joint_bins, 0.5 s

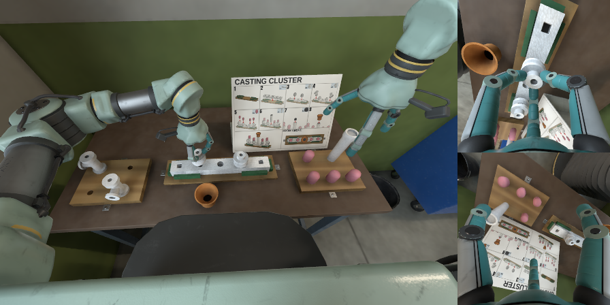R joints -24 134 20 117 -78 76 105, 400 -340 292, 0 0 -100, 0 100 0, 142, tips 0 -82 147, 71 41 147, -71 41 147. L joints 81 27 -84 105 -136 114 88, 468 87 129, 0 0 -100, 66 75 0, 26, tips 0 21 146, 18 -11 146, -18 -11 146. Torso joints 433. Base. Head -3 53. Camera 100 -5 610, 60 -3 -80, -5 -100 0

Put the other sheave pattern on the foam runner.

128 128 128 128 128 128 128 255 128 128 128 128 128 128 128 128 128 125 128 127 127 126 126 128 20 128 128 128 128 128 128 129 127 128 128 128 128 128 128 128
